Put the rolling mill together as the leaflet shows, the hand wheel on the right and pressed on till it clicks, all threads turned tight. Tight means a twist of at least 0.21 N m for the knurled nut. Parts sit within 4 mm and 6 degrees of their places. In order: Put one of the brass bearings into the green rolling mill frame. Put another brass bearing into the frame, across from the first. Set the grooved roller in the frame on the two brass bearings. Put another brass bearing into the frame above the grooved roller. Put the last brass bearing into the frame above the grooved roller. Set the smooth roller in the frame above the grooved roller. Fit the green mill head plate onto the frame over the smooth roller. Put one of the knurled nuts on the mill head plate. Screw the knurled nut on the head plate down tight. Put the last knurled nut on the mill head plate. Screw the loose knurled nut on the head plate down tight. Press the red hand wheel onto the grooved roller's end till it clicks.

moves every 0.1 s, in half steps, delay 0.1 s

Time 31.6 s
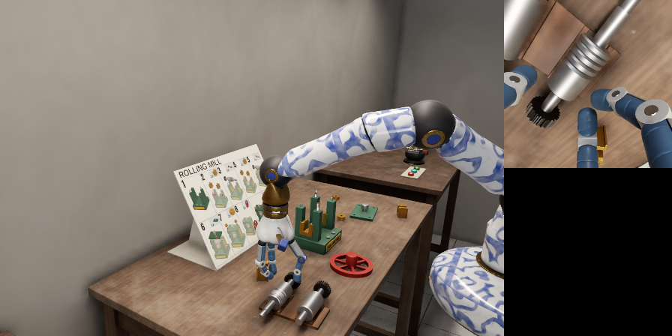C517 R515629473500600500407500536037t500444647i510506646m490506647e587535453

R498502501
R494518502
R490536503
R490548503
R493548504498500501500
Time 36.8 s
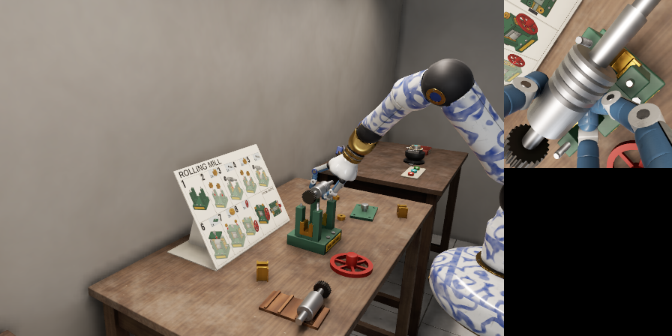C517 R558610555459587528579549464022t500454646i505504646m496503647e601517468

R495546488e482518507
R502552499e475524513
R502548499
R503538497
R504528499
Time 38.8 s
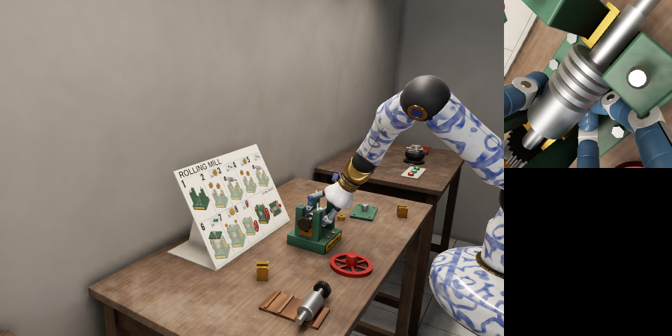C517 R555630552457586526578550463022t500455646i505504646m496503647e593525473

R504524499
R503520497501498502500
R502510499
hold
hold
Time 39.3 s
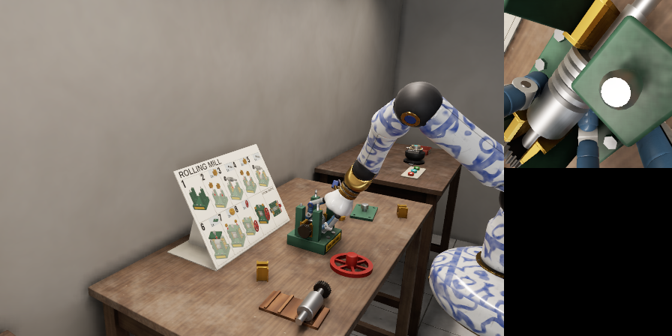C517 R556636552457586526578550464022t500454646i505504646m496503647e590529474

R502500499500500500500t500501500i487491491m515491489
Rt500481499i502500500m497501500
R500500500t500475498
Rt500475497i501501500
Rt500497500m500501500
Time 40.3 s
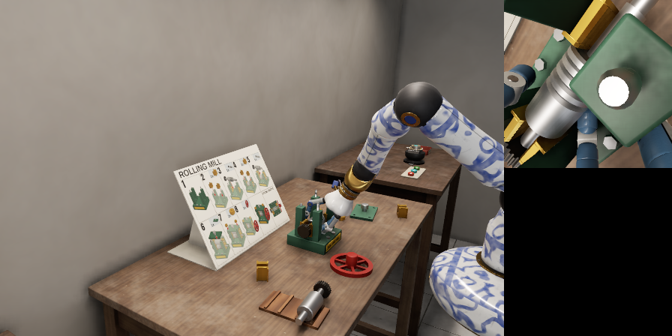C517 R556636552457586526578550464033t500443646i507504647m492504647e590529474

Ri499499499
hold
R502494499
R509466495e518478488
R515434490e539454478
R515408487i499496499e557438472
R514398483500500497500i499496499e568436463
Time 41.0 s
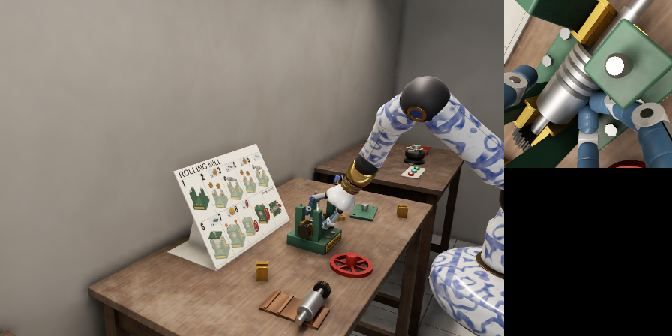C517 R557629551457586526578551464033t500444647i507505647m492504647e594524472

R517408455508496491500i500499500e573442435
R516426425515494487500i500501500e574458404
R500446405520494484500e554490376
R479462398522492479500e526530355
R456474399525492477500e500570345
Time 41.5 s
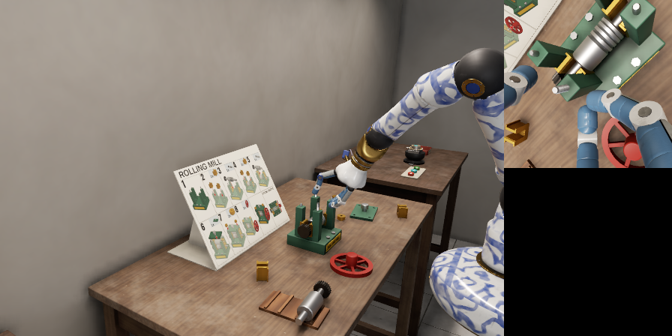C517 R561608537462586533583548471032t500444647i507503646m492504647e612512452

R442484400527492476500
R431496406527490473500
R425506412526490471500
R418520419523492471500
R416532426523492471500
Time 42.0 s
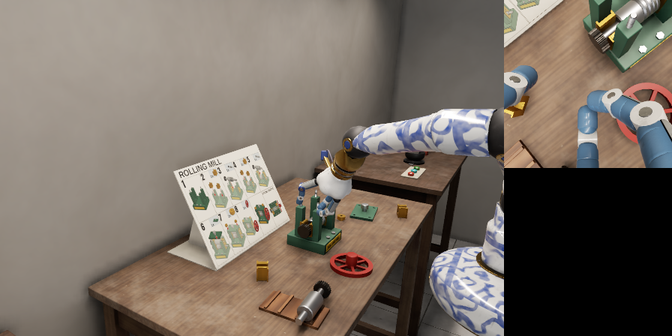C517 R545604512478583550594532488032t500444647i507504647m492504647e609536418

R415546440521492472500
R415558453517492473500
R417570468515494475500
R421576479514494479500
R440570487509494485500
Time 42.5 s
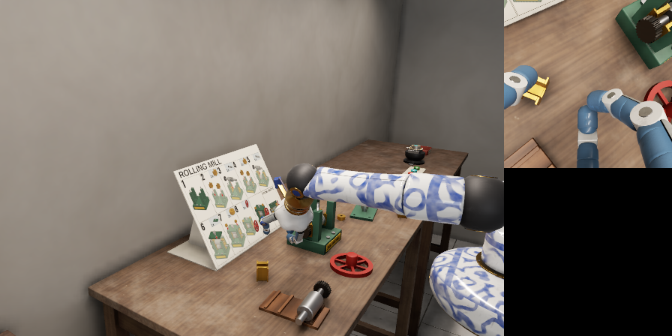C517 R523617497496576565600507498032t500444647i507504647m492504647e596564415

R463556496504496492500
R482532500
hold
R500500500
hold
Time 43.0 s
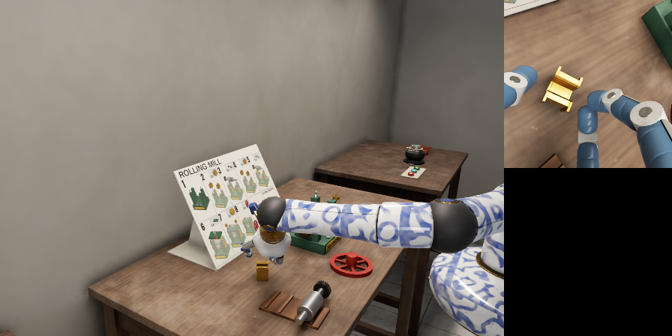C517 R514629496501573569600499500032t500444647i507504647m492504647e588575422

R500502500
R502518499
R506536498
R506544498
R502542499
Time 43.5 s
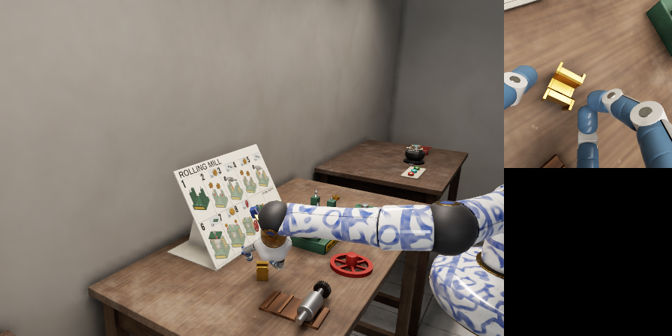C517 R514633495500573568600500500032t500444647i507504647m492504647e589576421

R497536500e498524501
R496528501498498501500
R497514500
hold
hold
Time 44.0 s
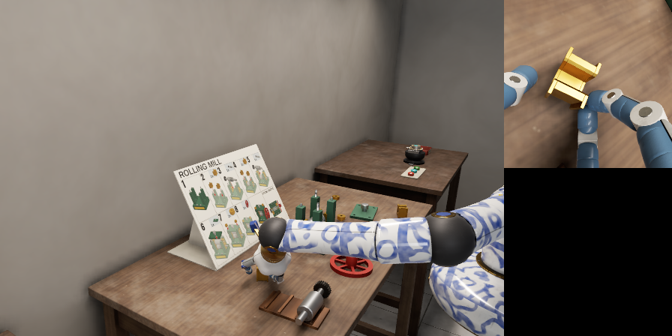C517 R514641495499573568600500501032t500444647i507504647m492504647e588581421

hold
Rt500506500i496498500m504498499
R500502500
R498502501
Rt500505500
R497498500t500505500
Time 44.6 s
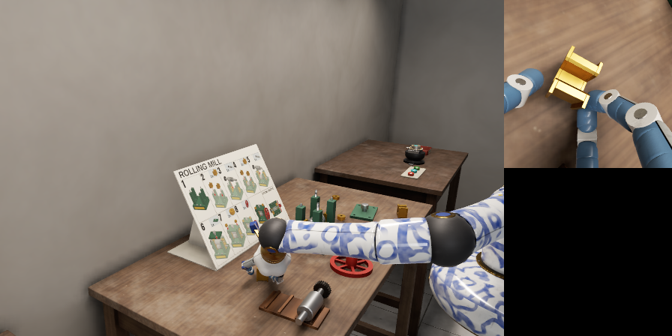C517 R514641495499573568600500501027t500450647i506502648m493503647e588581421

R497498500t500505500
R497500500t500505500
R498500501t500505500
Rt500505500
Rt500505500
Rt500505499i491496495m509496495
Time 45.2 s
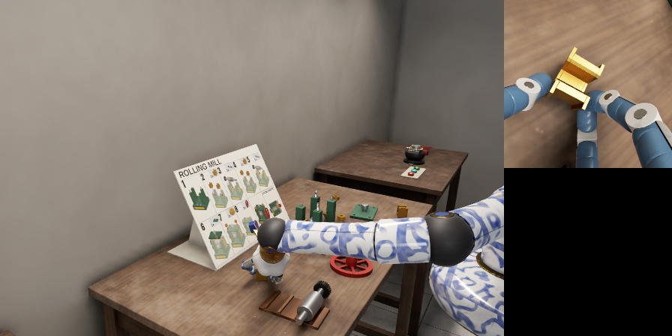C517 R513641495499573568600500501022t500458647i506503648m493503648e588581422

Rt500514497i481490487m519490487
Rt500523493i472484476m528485477
Rt500524492i470484474m529484475
Rt500525492i470484474m530484475
hold
R501496502
R505480506496500501500
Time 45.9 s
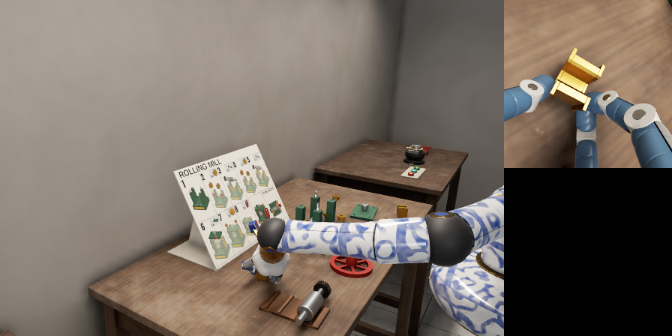C517 R513641495499573568600500501017t500460646i504502647m494501646e588581422

R510460512487498500500
R523446531470494501500
R532444546453490505500e496374537
R537446552445484512500
R536448551447480517500
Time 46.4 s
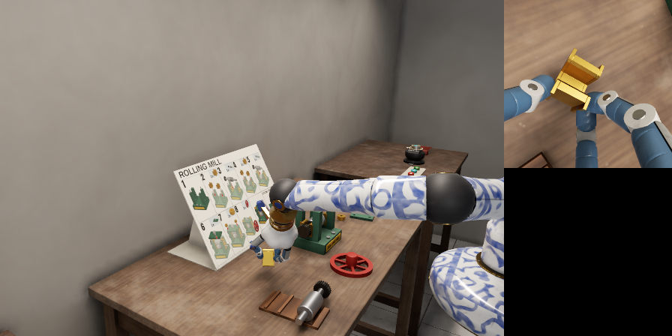C517 R518631502494588546600504506017t500460646i504502647m495501646e588563426

R538448549451474525500
R537446552457470533500
R544440557470464540500e553372615
R548434562486458545500e568388612
R553430565511454545500e579404590
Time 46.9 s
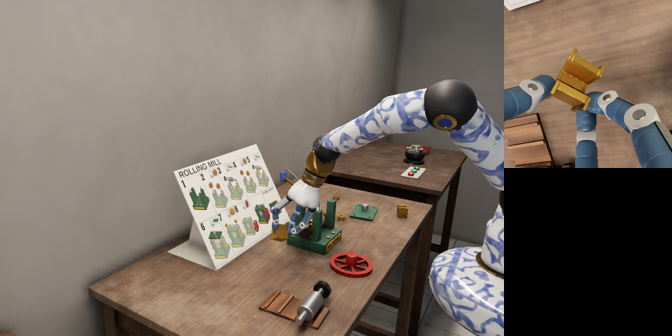C517 R528618515461592506589536527017t500460646i504502647m495501647e595526451

R554430569537452539500
R556432568556454524500
R555438571567460510500
R558448574571466496500
R557462572565472485500e544480500
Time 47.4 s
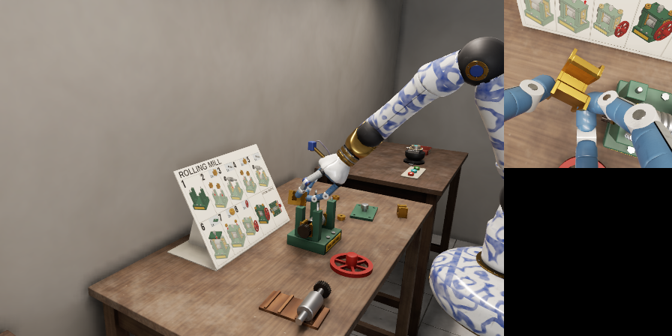C517 R543600534437576519560531574017t500461646i504502647m494501647e617506467

R543490558547482485500
R526516538528490487500
R512518521514496491500
hold
hold
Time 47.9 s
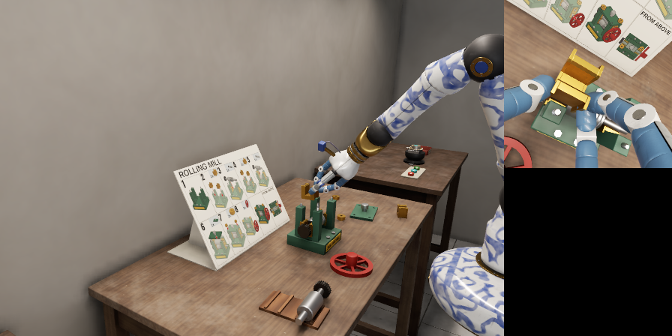C517 R551600546442574535552500586017t500460646i504502647m494501647e620504468

R500500500
R500500500
hold
R502500499500500503500
R502514499504500507500
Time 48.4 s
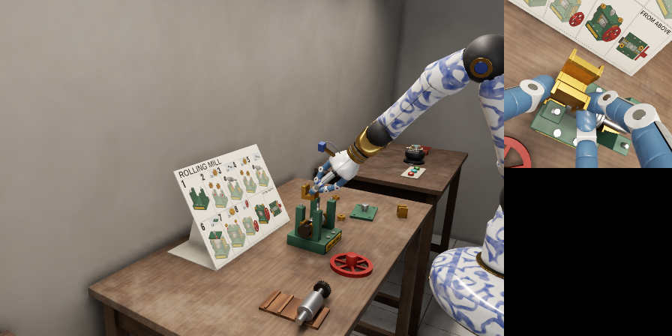C517 R551600546442574535552500586017t500460646i504502647m494501647e619505467

R504530502506500511500
R504536505505500509500
R503536503
R500530500
R500520500
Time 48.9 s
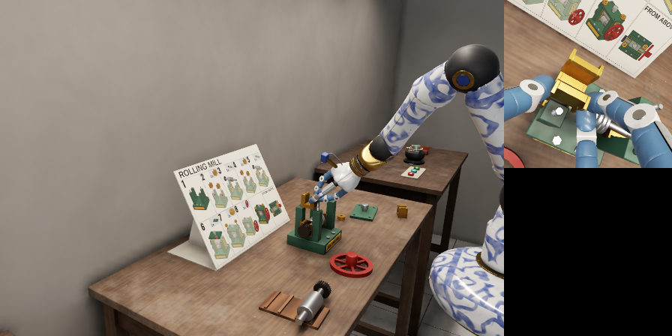C517 R552608546438570537552501586017t500460646i504502647m494501647e611509466

R502510499
R502502499
hold
hold
R500516500
R500532500
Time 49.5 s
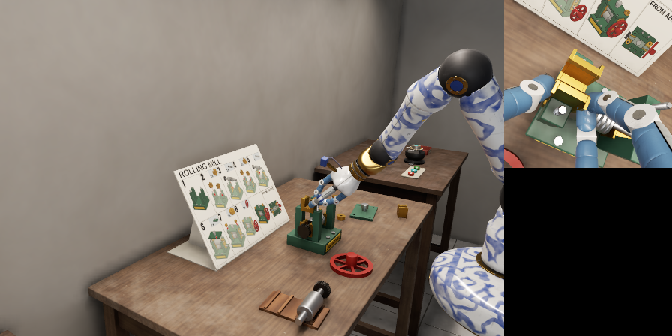C517 R552611546438570537552501586017t500460646i504502647m494501647e608512466

R500536500
R501530502
R501524502
R500520500
hold
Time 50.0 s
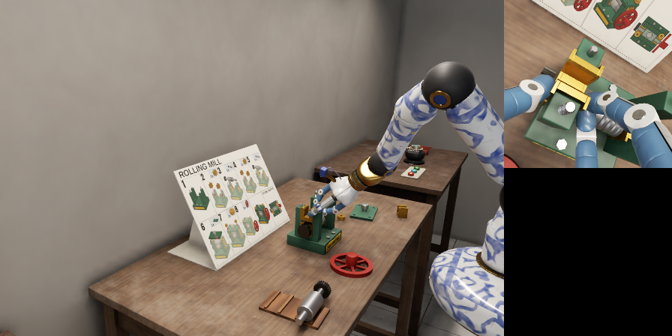C517 R552619546438570537552501586017t500460646i504502647m494501647e600518466

hold
hold
R500502500t500501499i485493489m514494490
Rt500481499i506504500m495505500
Rt500479499
